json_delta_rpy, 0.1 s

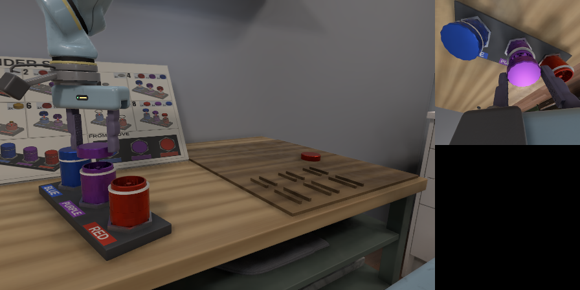R 553 386 112, -1 0 -100, -67 -75 0, 50. Base. Camera 73 430 206, 83 -51 -21, -52 -85 2

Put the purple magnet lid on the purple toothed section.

{"arm": {"position": {"x": 0.2, "y": -0.5, "z": -4.0}, "grip": 0.57}}
